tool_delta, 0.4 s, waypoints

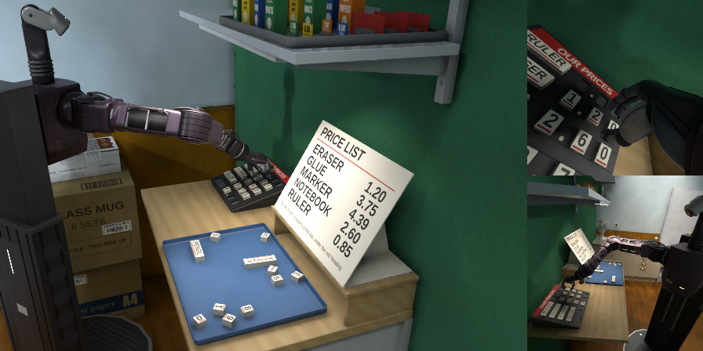R -2 659 1497, 21 97 8, 92 -23 33, 30, tips 12 18 104, 20 61 105, 5 61 106, -8 34 53, -18 32 49. Base. Camera 758, 0 40 92, 100 -1 0

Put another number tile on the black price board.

R371422490510505546493t500505500i500497500m500497499r500500501l500500501 B500500500
